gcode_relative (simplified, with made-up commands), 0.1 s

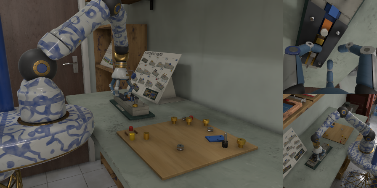R 435 291 59, -9 -4 -99, -99 9 9, 46, tips 0 -32 133, 26 15 133, -27 16 133. Base. Camera 39 -784 351, 42 87 -24, 90 -44 -1

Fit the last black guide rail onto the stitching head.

G91 G1 X0.3 Y0.4 Z8.8 A0.0 B0.0 C0.0 S47.5
